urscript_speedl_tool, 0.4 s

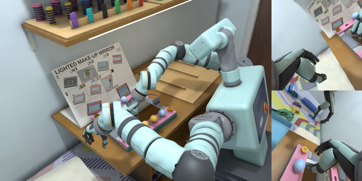R -59 657 731, 0 100 0, -92 0 -38, 41, tips 12 13 104, 18 67 105, 3 67 106. L -168 618 586, 1 100 0, 88 -1 -47, 42, tips 12 -12 104, 18 -66 105, 3 -67 105. Base. Camera 754, -3 56 83, 100 5 0

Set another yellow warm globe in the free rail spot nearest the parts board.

speedl(in_tool([-0.068, -0.061, -0.012, 0.00, 0.00, 0.17]), a=5) # right
rq_move(115) # right
set_thumb([0.000, -0.003, 0.000]) # right
set_index([0.000, 0.000, 0.000]) # right
set_middle([0.002, 0.002, -0.002]) # right
speedl(in_tool([0.000, 0.000, 0.000, 0.00, 0.00, 0.00]), a=5) # left
rq_move(123) # left
set_thumb([0.000, 0.000, 0.000]) # left
set_index([0.000, 0.000, 0.000]) # left
set_middle([0.000, 0.000, 0.000]) # left
set_base([0.000, 0.000, 0.000])
